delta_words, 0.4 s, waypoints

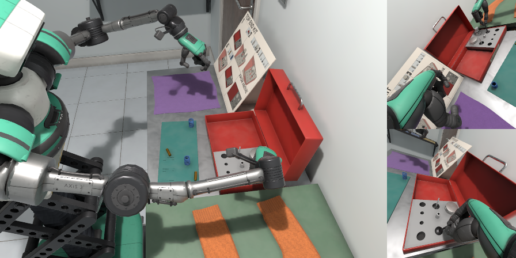R 154 736 561, -20 96 21, 42 -11 90, 0, tips 15 39 124, 16 55 126, 6 44 67, -10 41 60, -21 41 55. L -17 641 965, 0 100 1, -91 0 40, 29, tips 16 -17 107, 16 -77 108, 7 -44 74, -10 -40 65, -21 -40 59. Base. Camera 836, -2 70 71, 100 3 0

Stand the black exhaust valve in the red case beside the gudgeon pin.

R left 9 down 11 away 5 tipnear 5 tipright 6t501505499i501496499m500500499r500500500l501500500 L near 1 tipaway 0t499501501i500500500m500500499r500500500l500500500 B500500500
